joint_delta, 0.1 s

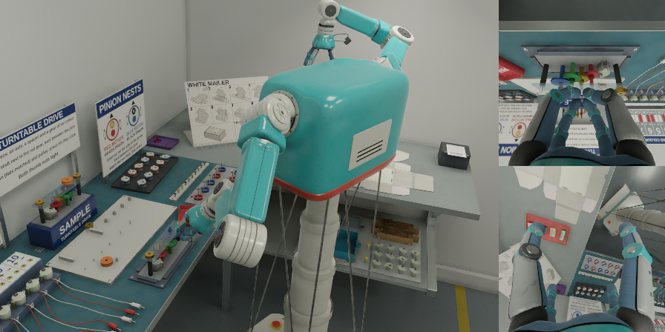R joints 58 88 -27 120 110 -109 -39, 340 -375 444, 1 1 -100, 0 100 1, 126, tips 0 -73 123, 72 0 123, 0 72 123, -72 0 123. L joints -39 50 -24 144 -18 -70 31, 204 390 107, 57 29 -77, -80 38 -46, 8, tips 0 11 123, 11 0 123, 0 -10 123, -11 0 123. Torso joints 562. Base. Camera -705 1066 925, 62 -64 -46, -70 -71 5

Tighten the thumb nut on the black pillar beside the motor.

R499501501501501501499500 L482453549501540510448523t500514500i514500500m500486500r486500500 B500500500
